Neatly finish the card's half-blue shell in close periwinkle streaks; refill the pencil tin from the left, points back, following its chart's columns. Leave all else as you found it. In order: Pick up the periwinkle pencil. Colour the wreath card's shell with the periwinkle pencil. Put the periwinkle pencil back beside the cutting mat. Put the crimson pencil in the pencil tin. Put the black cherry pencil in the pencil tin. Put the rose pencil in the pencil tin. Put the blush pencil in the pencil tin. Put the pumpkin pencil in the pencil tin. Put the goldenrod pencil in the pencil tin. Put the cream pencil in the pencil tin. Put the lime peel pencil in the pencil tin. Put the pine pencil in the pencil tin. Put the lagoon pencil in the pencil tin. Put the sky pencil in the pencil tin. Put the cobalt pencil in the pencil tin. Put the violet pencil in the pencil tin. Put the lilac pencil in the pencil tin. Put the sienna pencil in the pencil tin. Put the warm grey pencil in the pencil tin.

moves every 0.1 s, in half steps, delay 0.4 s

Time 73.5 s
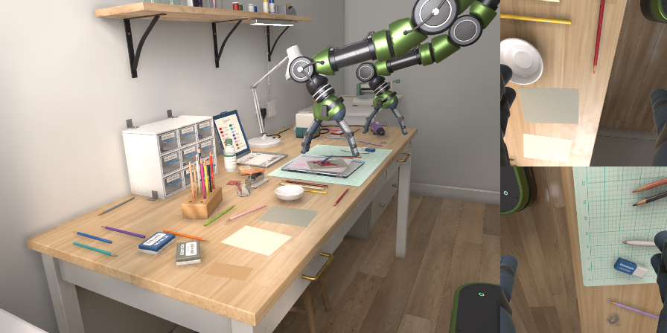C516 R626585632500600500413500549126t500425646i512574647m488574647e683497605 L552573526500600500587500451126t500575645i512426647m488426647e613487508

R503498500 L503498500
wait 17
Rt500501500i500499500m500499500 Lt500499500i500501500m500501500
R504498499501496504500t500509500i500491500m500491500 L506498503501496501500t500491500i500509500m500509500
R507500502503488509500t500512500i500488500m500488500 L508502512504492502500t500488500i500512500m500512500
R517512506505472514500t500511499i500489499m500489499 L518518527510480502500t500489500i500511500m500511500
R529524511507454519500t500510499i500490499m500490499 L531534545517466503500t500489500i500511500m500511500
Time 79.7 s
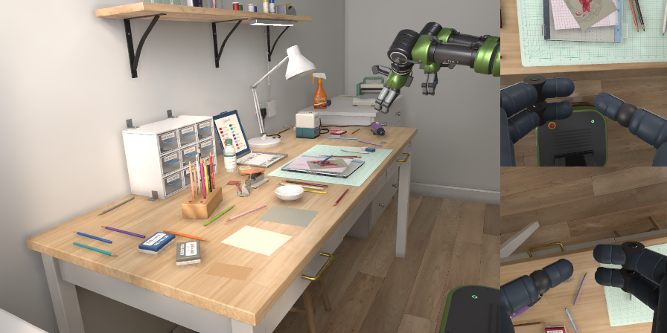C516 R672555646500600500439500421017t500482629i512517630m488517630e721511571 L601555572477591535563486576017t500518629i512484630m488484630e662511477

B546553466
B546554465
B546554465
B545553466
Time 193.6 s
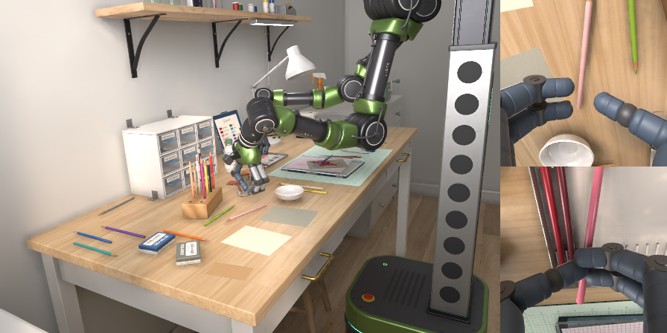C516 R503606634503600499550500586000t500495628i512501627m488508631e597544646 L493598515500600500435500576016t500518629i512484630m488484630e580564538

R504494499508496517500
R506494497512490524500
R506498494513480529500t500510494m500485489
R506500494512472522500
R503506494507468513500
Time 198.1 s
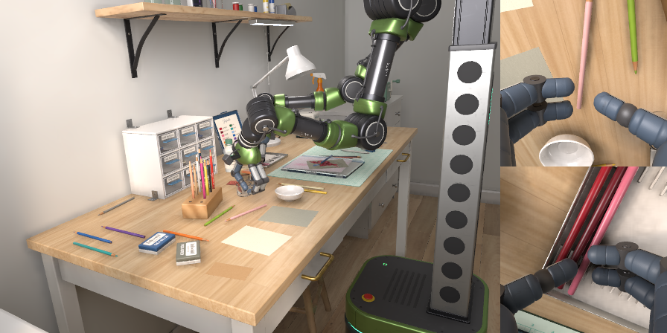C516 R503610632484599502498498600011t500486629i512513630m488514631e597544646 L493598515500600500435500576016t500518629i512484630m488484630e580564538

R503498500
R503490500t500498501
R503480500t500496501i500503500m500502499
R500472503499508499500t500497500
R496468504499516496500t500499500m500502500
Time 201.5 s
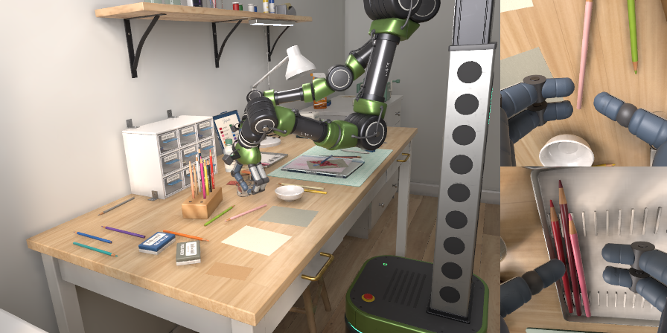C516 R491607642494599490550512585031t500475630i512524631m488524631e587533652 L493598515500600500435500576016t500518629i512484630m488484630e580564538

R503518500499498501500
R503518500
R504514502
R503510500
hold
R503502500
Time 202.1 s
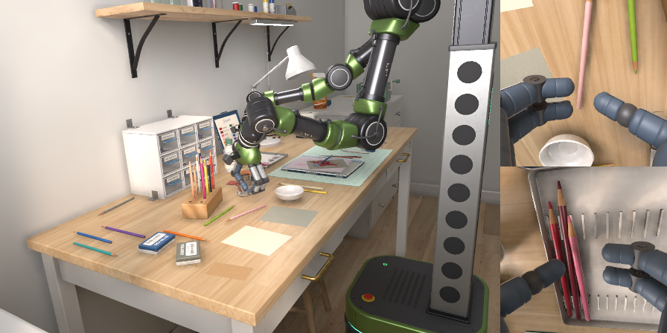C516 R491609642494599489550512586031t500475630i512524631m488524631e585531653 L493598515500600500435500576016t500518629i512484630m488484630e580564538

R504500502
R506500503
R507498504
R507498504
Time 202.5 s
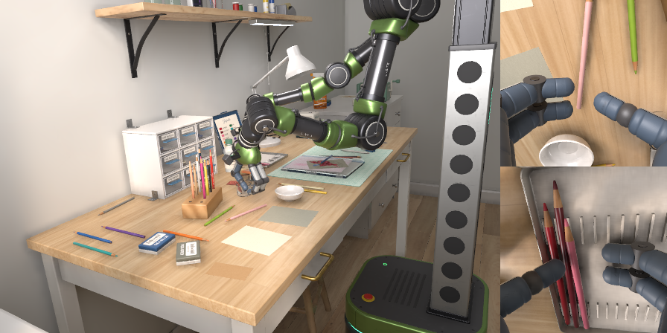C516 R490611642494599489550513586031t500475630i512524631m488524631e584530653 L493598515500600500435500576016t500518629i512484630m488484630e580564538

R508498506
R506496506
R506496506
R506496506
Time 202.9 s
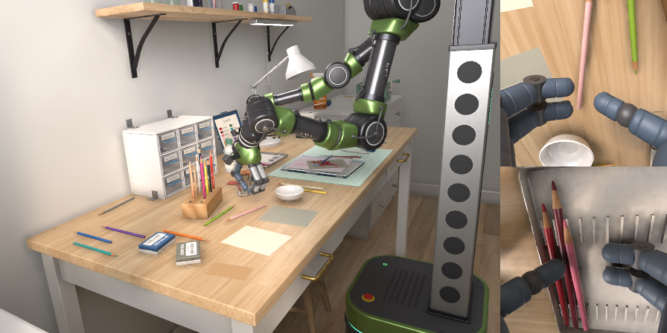C516 R491611643494599489550513586031t500475630i512524631m488524631e585531653 L493598515500600500435500576016t500518629i512484630m488484630e580564538

hold
hold
R504494499
R503488497
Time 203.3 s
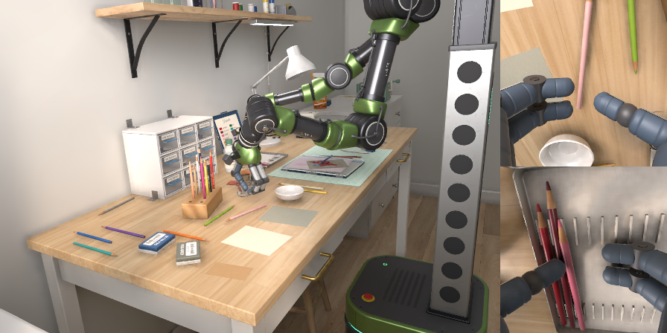C516 R491611644493599489550513586031t500475630i512524631m488524631e586532653 L493598515500600500435500576016t500518629i512484630m488484630e580564538

R502476496
R501470499
R503474500
hold
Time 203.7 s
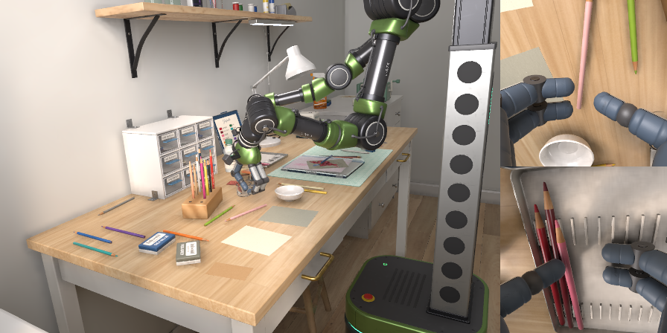C516 R491611644494599489550513586031t500475630i512524631m488524631e586532653 L493598515500600500435500576016t500518629i512484630m488484630e580564538

R503492500
hold
hold
hold
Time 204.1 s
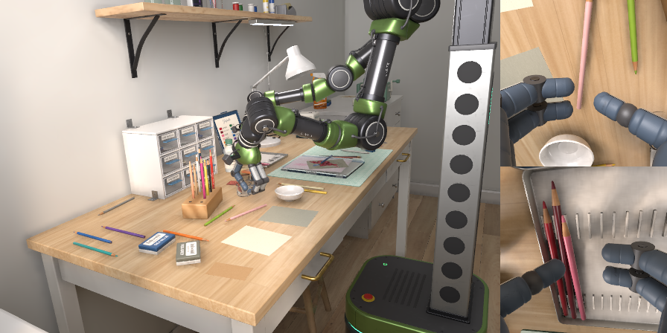C516 R491607643493599489550513586031t500475630i512524631m488524631e587534653 L493598515500600500435500576016t500518629i512484630m488484630e580564538

hold
R503508500
R501516499
R501520499
R501518499
R503514500
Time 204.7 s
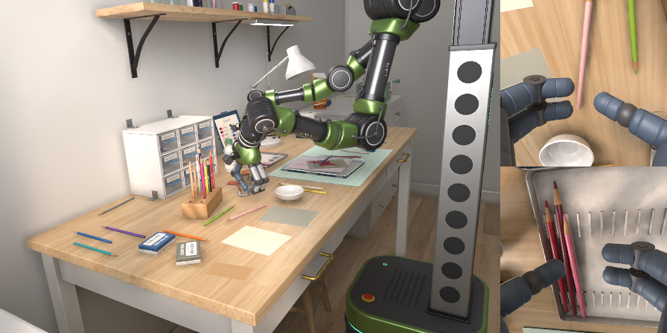C516 R491607643494599489550513586031t500475630i512524631m488524631e587534653 L493598515500600500435500576016t500518629i512484630m488484630e580564538

R504510502
R507504504
R510500507
R510498510
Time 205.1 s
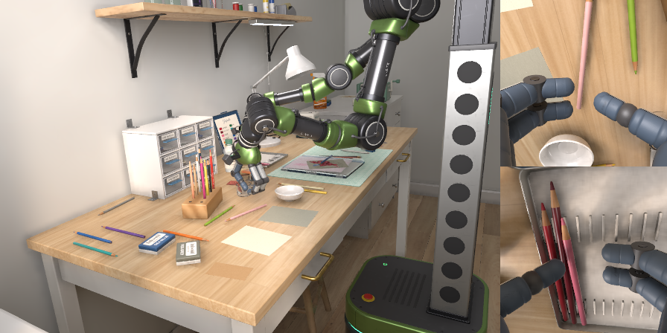C516 R491610643494599489550513586031t500475630i512524631m488524631e586532653 L493598515500600500435500576016t500518629i512484630m488484630e580564538

R511498512
hold
R506496506
R503492503
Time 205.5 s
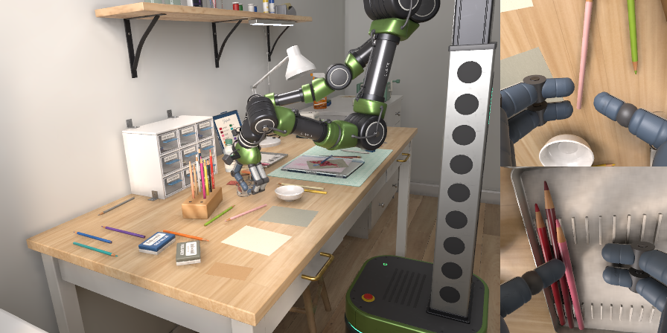C516 R492611644494599489550513586031t500475630i512524631m488524631e586532654 L493598515500600500435500576016t500518629i512484630m488484630e580564538

R501486501
R503476500
R503470500
R506474500
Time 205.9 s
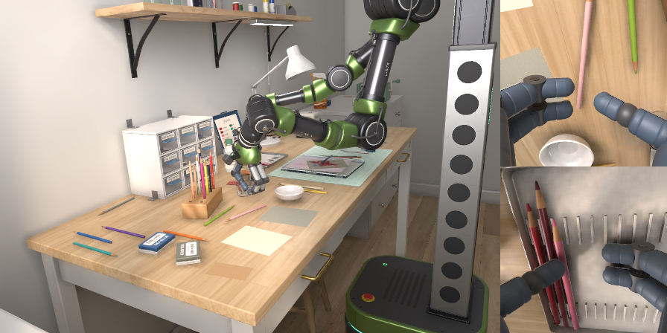C516 R492611645494599489550513586031t500475630i512524631m488524631e587533654 L493598515500600500435500576016t500518629i512484630m488484630e580564538

hold
hold
hold
hold
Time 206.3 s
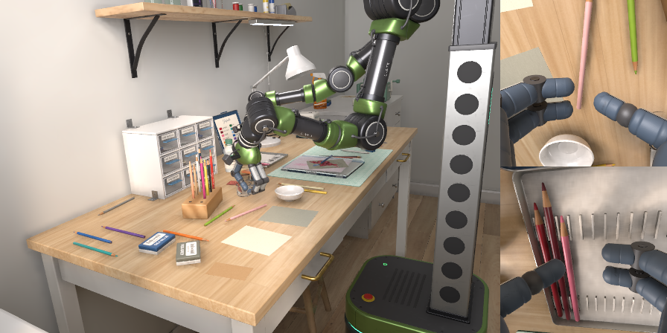C516 R492607645493599489550513586031t500475630i512524631m488524631e588535654 L493598515500600500435500576016t500518629i512484630m488484630e580564538

R504490502501498501500t500505500i500496500m500495500 L503494500
R511482503504496502500i500495500
R534478509510490504500t500506500i500495500m500495500 L501504499
R559478513517482506500t500501500i500499500m500499500 L503520497
R593484517527478511500t500505498i500497499m500496499 L506528497
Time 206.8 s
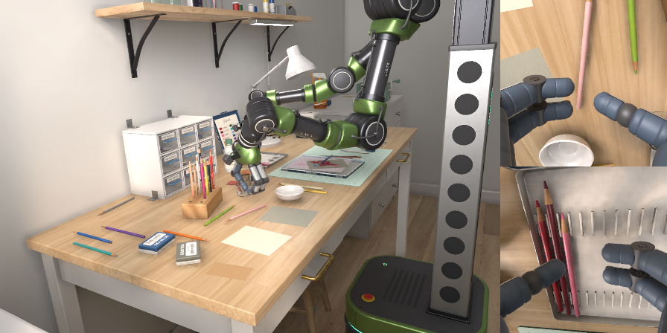C516 R492606645494599489550513586030t500476630i512523631m488523631e589535654 L493598515500600500435500576016t500518629i512484630m488484630e580564538

R617490519534478515500t500501500i500498500m500498500 L507530499
R637496516538484519500t500504498i500497499m500497499 L507528499
R647496515538490522500t500499500i500499500m500499500 L504526499
R654490514529500528500 L504518499
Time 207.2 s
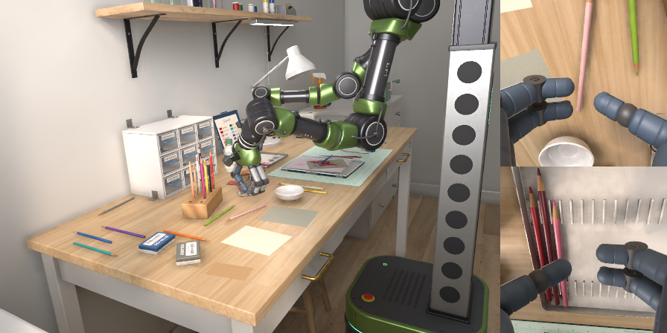C516 R500603647490599497542507591020t500481629i512519630m488519631e598545652 L493600514501600500435500576016t500518629i512484630m488484630e580564538

R657484517519508532500
R652472518501514533500
R641462521484512529500
R617458516475506523500 L501498501
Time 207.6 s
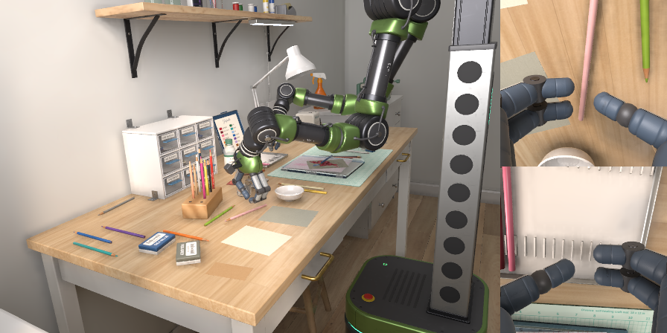C516 R522602650477596516536493593017t500483629i512517630m488516630e626561647 L494605514500600500435500576016t500518629i512484630m488484630e581564539

R592462512474502516500
R562476504480498511500
R540488504486498505500
R521498502
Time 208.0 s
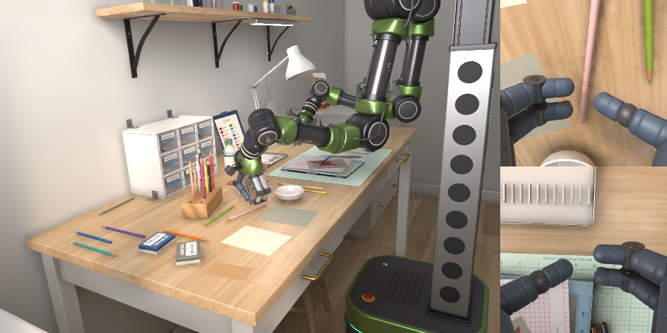C516 R545597653462592514542504591017t500482629i512517630m488516630e656567644 L494605514500600500435500576016t500518629i512484630m488484630e582564539

hold
hold
hold
hold
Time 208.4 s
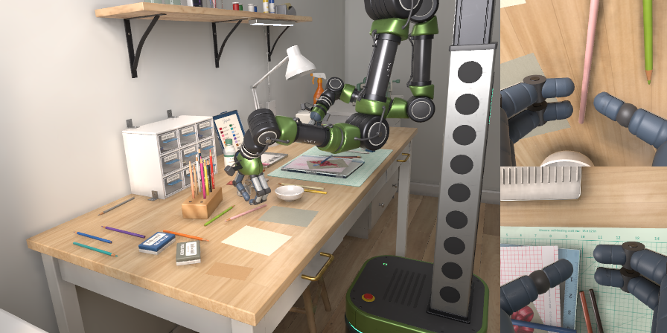C516 R553594654458591505540514590017t500482629i512517630m488516630e664567642 L494605514500600500435500576016t500518629i512484630m488484630e581564539

R503498500
hold
L503498503
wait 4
L503502500
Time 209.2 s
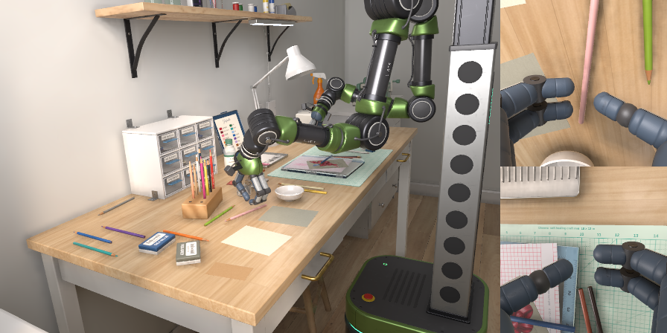C516 R554594654458591504541515590017t500482629i512517630m488516630e664567641 L494605514500600500435500576016t500518629i512484630m488484630e582564539

L501506501
L501512501
L501512501
L501514501
L501512501
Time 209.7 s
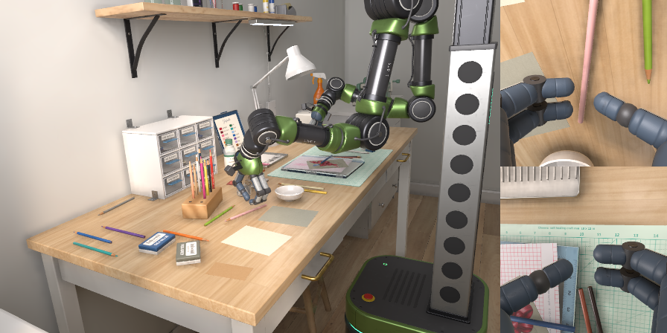C516 R554594654458591504541515590017t500482629i512517630m488516630e664567641 L494606515500600500435500576016t500518629i512484630m488484630e582564539

L501514501
L501512501
L501512501501500501500
L501512501
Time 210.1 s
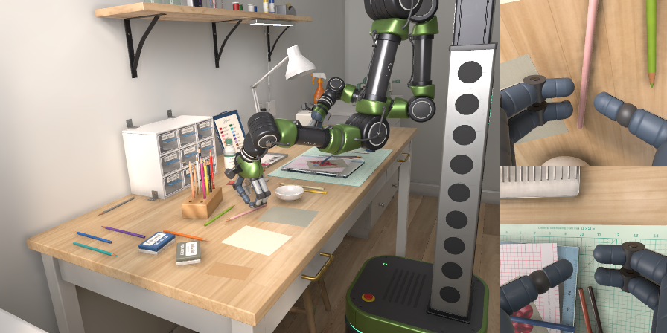C516 R554594654458591504541515590017t500482629i512517630m488516630e664567641 L494608515500600500435500576016t500518629i512484630m488484630e582564539

L503510500
L503506500
L503504500
hold
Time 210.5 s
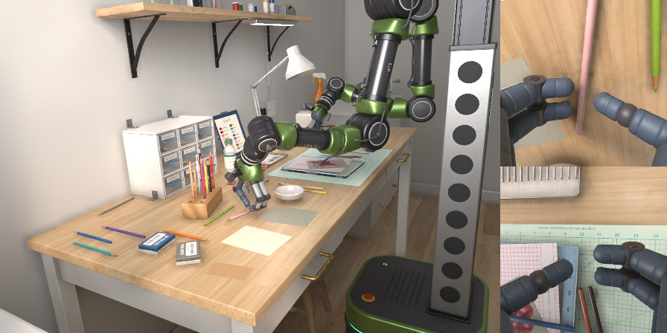C516 R554594654458591504541515590017t500482629i512517630m488516630e664567641 L494611515500600500435500576016t500518629i512484630m488484630e582564539

L501502501
L501502501
hold
L503502500
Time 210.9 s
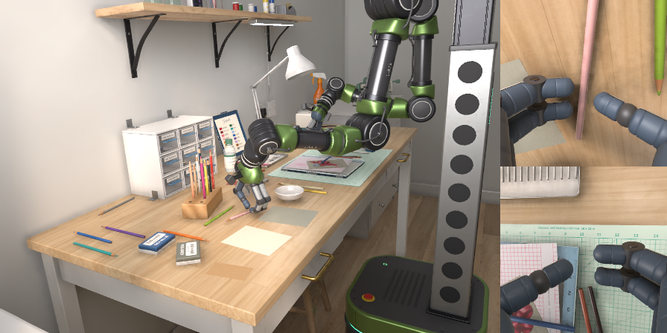C516 R554594654458591504541515590017t500482629i512517630m488516630e664567641 L494612515500600501435500576016t500518629i512484630m488484630e582564539

L503502500
L503502500
L503502500
L503502500
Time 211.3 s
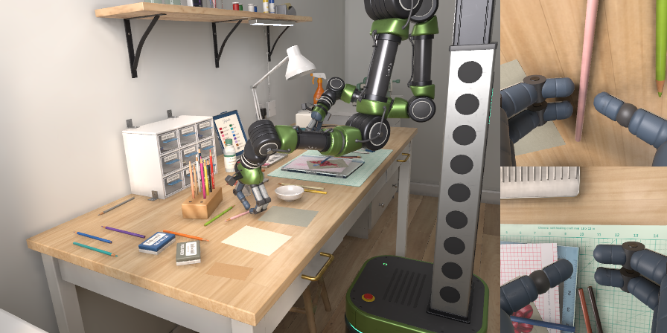C516 R554594654458591504541515590017t500482629i512517630m488516630e664567641 L494613515500600500435500576016t500518629i512484630m488484630e582564539

L503504500
L503498500
hold
Lt500501501
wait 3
L500496500
L499496501497502500500t500496500i500504500m500504500
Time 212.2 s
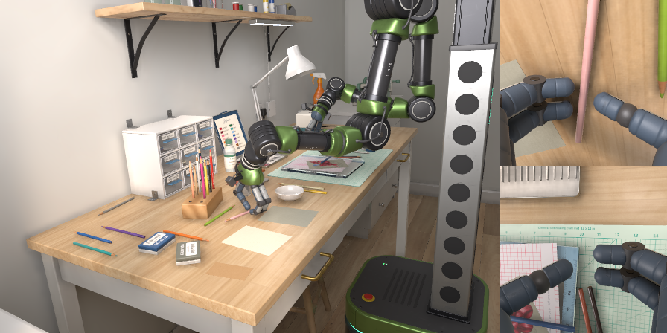C516 R554594654458591504541515590017t500482629i512517630m488516630e664567641 L494613515500600501435500576017t500518629i512484630m488484630e583564539

Lt500495500i500505500m500505500
Lt500495500i500505500
L503496500500500500500t500495500i500505500m500505500
Lt500495500i500505500m500505500
Lt500495500i500505500m500505500
Lt500495500i500505500m500505500
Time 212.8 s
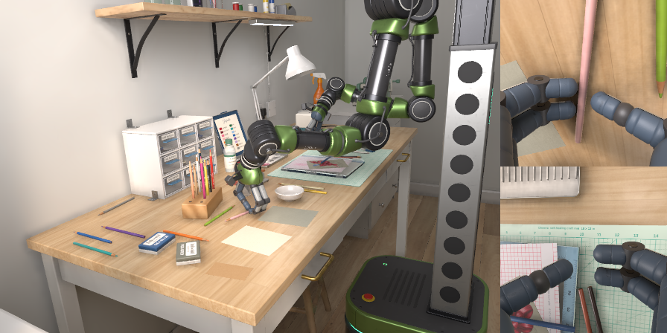C516 R554594654458591504541515590017t500482629i512517630m488516630e664567641 L493613515500600499435501576008t500513629i512488631m488488630e582564539

Lt500498498i500502499m500501499
Lt500493494i500506496m500505496
Lt500491492i500508494m500508494
hold
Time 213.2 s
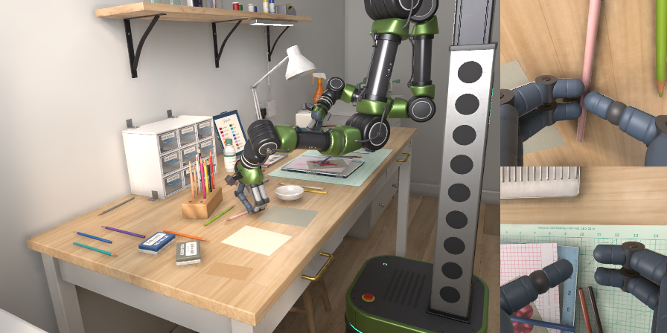C516 R554594654458591504541515590017t500482629i512517630m488516630e664567641 L494612515500600500435500576000t500508630i512492631m488492631e582564539

L501500501t500489493i500509494m500509495
L501502501i500510494
Lt500488492m500510494
Li500511493
hold
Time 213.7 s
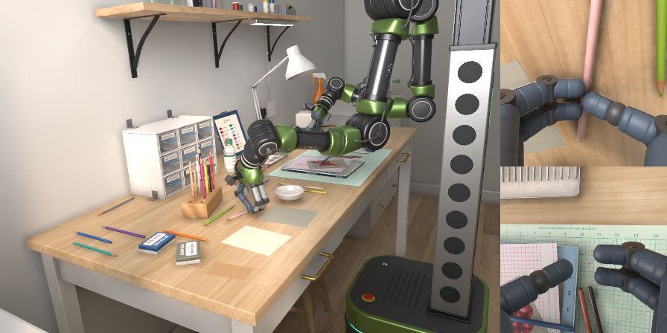C516 R554594654458591504541515590017t500482629i512517630m488516630e664567641 L494612515500600500435500576000t500508628i512493631m488492630e582564539

Lt500487491m500511493
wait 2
L503498500
L503494500
L503490500
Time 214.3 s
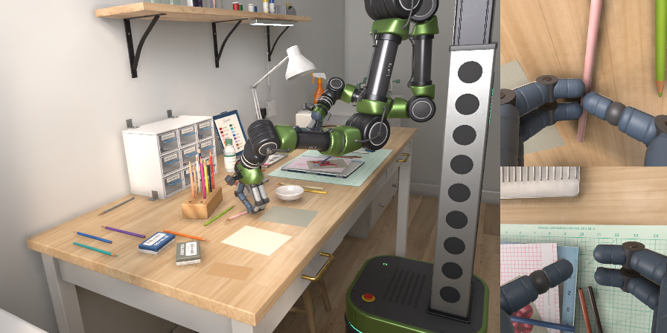C516 R554594654458591504541515590017t500482629i512517630m488516630e664567642 L494612515500600500435500576000t500508628i512493631m488492630e582564539

L501482499i500512492m500512493
L503474500
L501468501
L503462506
L502456517
L507444543
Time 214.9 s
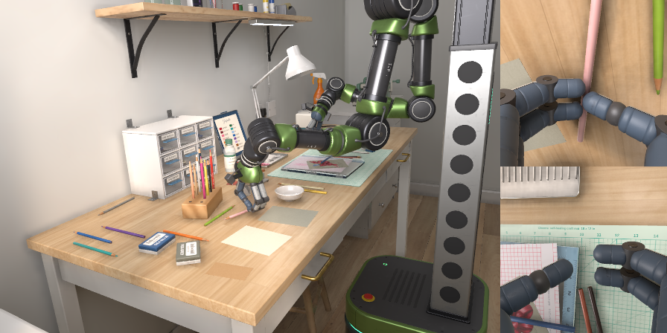C516 R554594654458591504541514590017t500482629i512517630m488516630e664567641 L494610515500600500435500576000t500508628i512493631m488493630e582564539

L515430577
L525424614500502500500
L533426642497504500500
L541440659494512500500
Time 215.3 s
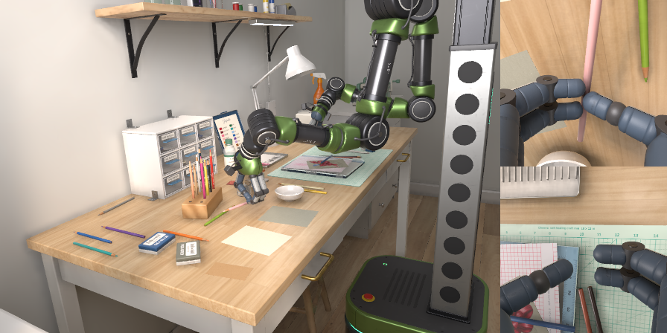C516 R554594654458591504541514590017t500482629i512517630m488516630e664567641 L494604517500600500435500576000t500508628i512493631m488493630e582564540

L547452668490522498500
L549468671487532498500
L551482672484538498500
L551494672482544498500
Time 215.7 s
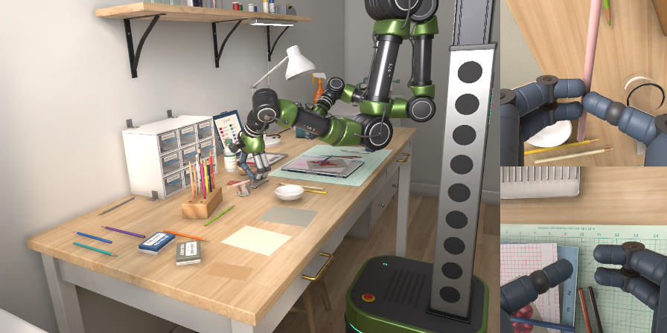C516 R554594654458591504541514590017t500482629i512517630m488516630e664567641 L498592538500600498437502578000t500508628i512493631m488493630e588566545

L549504671479550498500
L545512672477556499500
L539520672477560499500
L531528672479566498500
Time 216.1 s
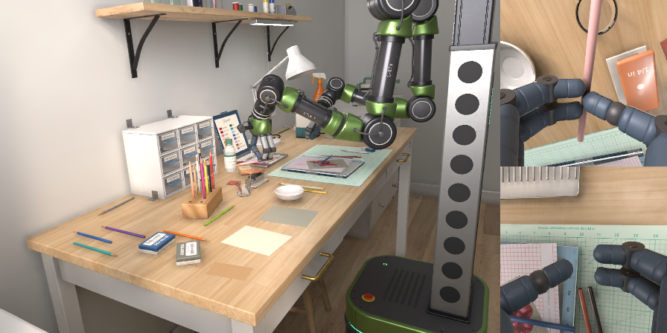C516 R554594654458591504541514590017t500482629i512517630m488516630e664567641 L506588567500599488453510588000t500508628i512493631m488493630e592566550

L520534672479568495500
L504538667480572494500
L490540664483572491500
L471540649485570490500t500487492i500512491m500512492
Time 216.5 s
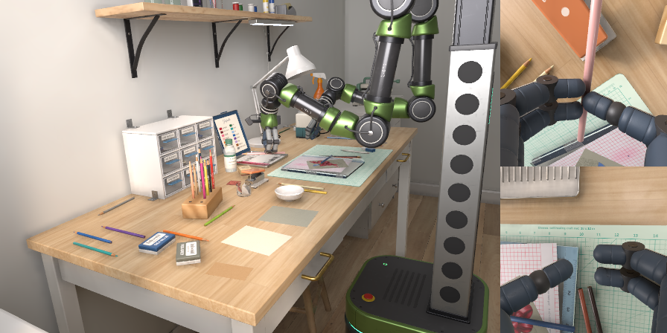C516 R554594654458591504541514590017t500482629i512517630m488516630e664567641 L512591595494597476484523596000t500508628i512493631m488493630e589566555

L456538633488564490500
L446536606492552491500
L447532578497536494500
L461530546500520497500
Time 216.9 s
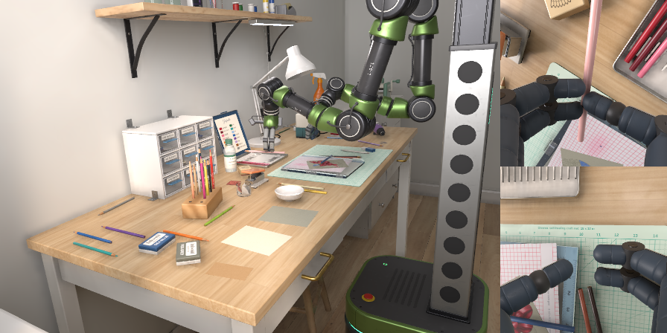C516 R554594654458591504541514590017t500482629i512517630m488516630e664567641 L511597621487594468524534591000t500508629i512493630m488493630e577561569

L477526525
L490516510
L497508503501502501500
hold
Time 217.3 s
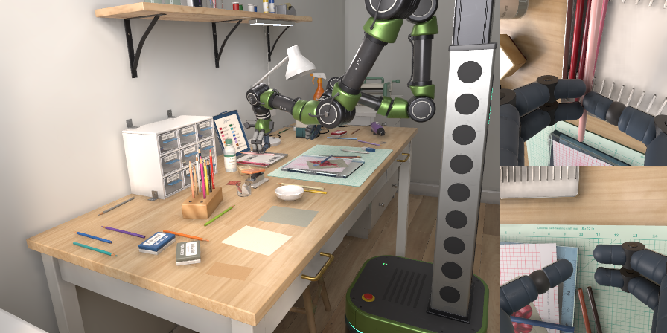C516 R554594654458591504541515590017t500482629i512517630m488516630e664567641 L502603636483593468546536581000t500508629i512493630m488493630e566554581

hold
hold
hold
hold
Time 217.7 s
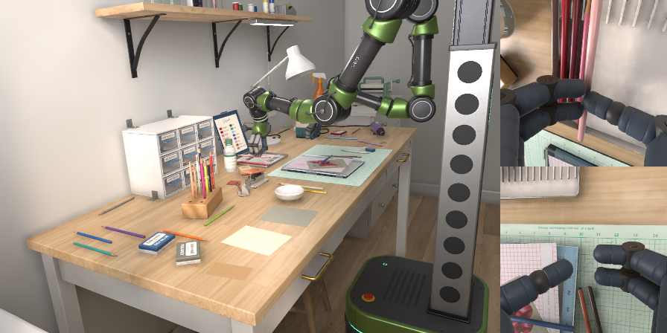C516 R554594654458591504541515590017t500482629i512517630m488516630e664567641 L501606638483593468548536580000t500508629i512493630m488493630e565553583

L500498497
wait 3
L500508500
L500516500
L500522500500498500500
L501524499
L501520499
